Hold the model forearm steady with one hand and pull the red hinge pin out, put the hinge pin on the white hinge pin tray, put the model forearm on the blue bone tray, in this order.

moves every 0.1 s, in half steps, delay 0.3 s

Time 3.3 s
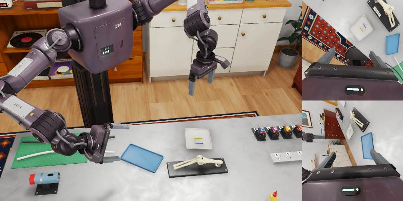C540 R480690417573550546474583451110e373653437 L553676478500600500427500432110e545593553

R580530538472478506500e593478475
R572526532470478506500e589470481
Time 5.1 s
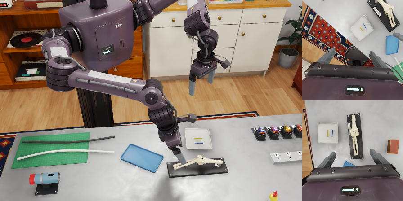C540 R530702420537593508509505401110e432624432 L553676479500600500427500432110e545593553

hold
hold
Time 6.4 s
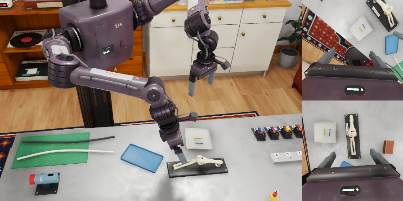C540 R531702419536593504510500401110e433623432 L553677477499600498426498433110e545593553

R507540504498500499460 L487570432479524515460
R507538504498500499460 L487568432477524514460
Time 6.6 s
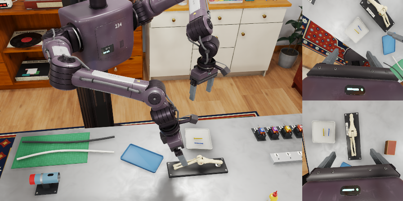C540 R531705419535593504510500401106e434625432 L552682472495600494422492438082e547596551

R507536504500500500467 L487568432477524514468
R507530504 L487568432479524515500
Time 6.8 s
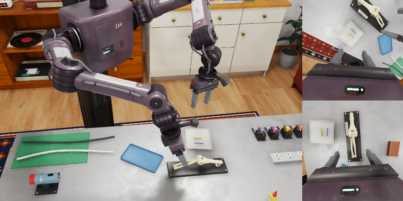C540 R533710419535593504510500401077e436627433 L551690464488599488417483446053e549602548

R505524503 L489566433480524513500
R503518502 L492556440481522511500
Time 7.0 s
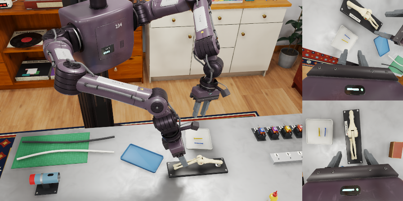C540 R533714420536593504510500401063e437629433 L550697456482596481414475456024e550608545

R502518504 L492544447483518511500
R503518502 L492538450485516509500
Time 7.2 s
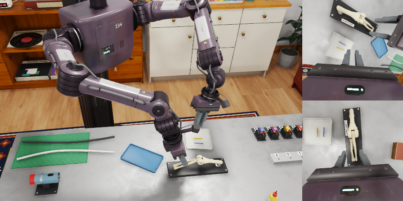C540 R534717420535593504510500401037e438631433 L549705449474594476412467466014e551615540

R505518503 L494534451485516509500
R505516503 L497526460488514507500
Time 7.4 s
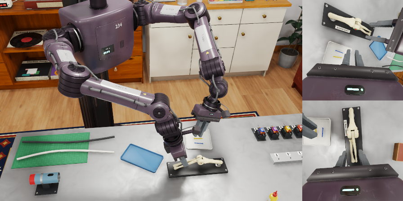C540 R535719420536593504510500401037e439632433 L548710442468591473411461475014e549622535

R503514502 L498518470492510505500
L498510484
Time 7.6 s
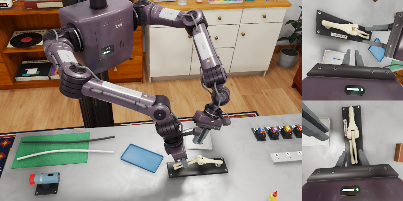C540 R536721420536593504510500401037e440634434 L548714436463588470411457483014e547627531

R498502503 L497504498497500501500
hold
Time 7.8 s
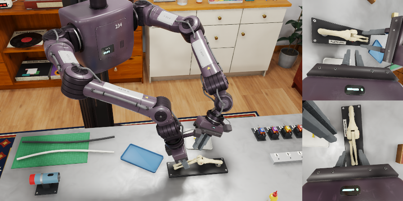C540 R536722420536593504510500401037e441635434 L548717432459586469412454489014e544633526

L498500506
hold
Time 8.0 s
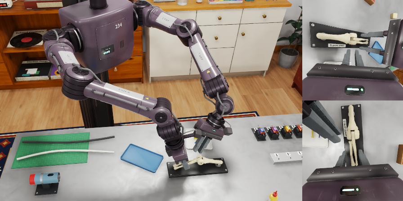C540 R536723420536593504510500401037e441635434 L547718430458585469412453491014e541635523

R499502502500500500478
hold
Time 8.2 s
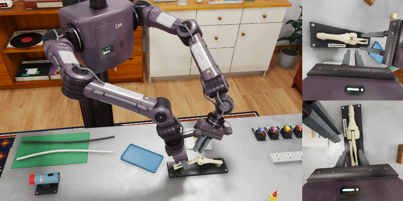C540 R536723420536593504510500401037e441635434 L547718430458585468412453491014e541635524

hold
hold
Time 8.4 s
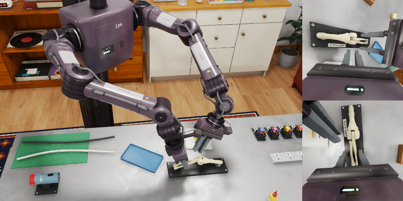C540 R536723420536593504510500401037e441635434 L547718430458585468412453491014e542635524

hold
hold
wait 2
